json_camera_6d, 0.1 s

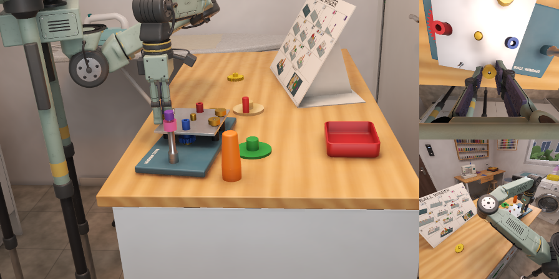R -106 -61 1154, 7 92 40, -8 40 -91, 26. Base. Camera 473, -6 -92 -40
{"arm": {"position": [-0.106, -0.061, 1.154], "rotation": [0.995, -0.030, -0.096, -0.076, 0.402, -0.913], "gripper": 0.026}, "base": [0.000, 0.000, 0.000]}

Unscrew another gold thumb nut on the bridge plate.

{"arm": {"position": [-0.106, -0.060, 1.153], "rotation": [0.896, -0.229, 0.381, 0.439, 0.332, -0.835], "gripper": 0.019}, "base": [0.000, 0.000, 0.000]}
